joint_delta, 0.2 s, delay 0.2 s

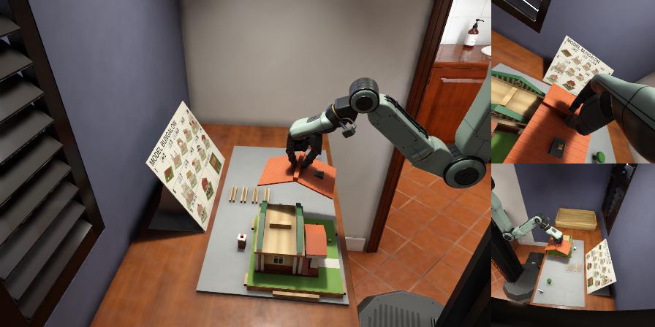R joints -12 1 129 -9 -90 10, 543 80 240, 7 0 -100, 100 -4 7, 0, tips 19 43 148, 22 70 150, 8 54 76, -13 51 67. Torso joints 811. Base. Camera 419 915 809, 27 -78 -57, -95 -32 -1

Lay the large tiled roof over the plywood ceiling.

R531521494638491347500t502518494i503484494m500500500r500500500 B500500500
